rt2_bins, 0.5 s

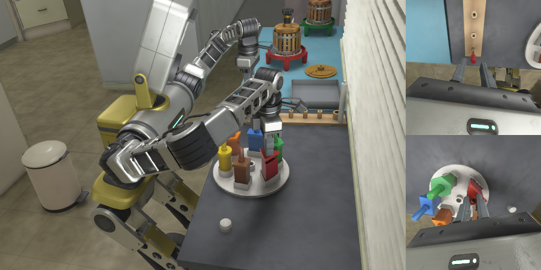R 392 -22 132, 0 0 -100, 44 -90 0, 16. L 248 321 146, 0 0 -100, -5 -100 0, 32. Base. Camera 586 -871 765, -34 76 -55, 93 35 -10

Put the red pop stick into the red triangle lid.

0 128 129 115 127 126 128 235 128 128 102 128 128 130 233 128 128 128
